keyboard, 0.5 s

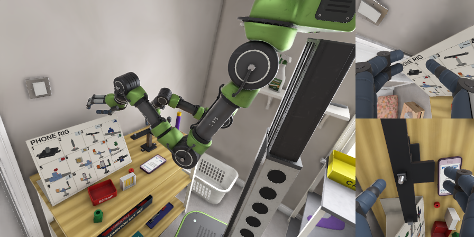R -78 601 991, 0 100 0, 77 0 -64, 88, tips 0 -54 145, 12 52 147, -12 52 147. L -320 394 748, -87 46 18, 50 76 42, 34, tips 0 26 145, 12 -25 146, -12 -25 146. Base. Camera 776, 6 47 88, 99 -13 0

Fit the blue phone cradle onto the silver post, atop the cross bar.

R> r3 z3 thumb 0 1 0 L> x1
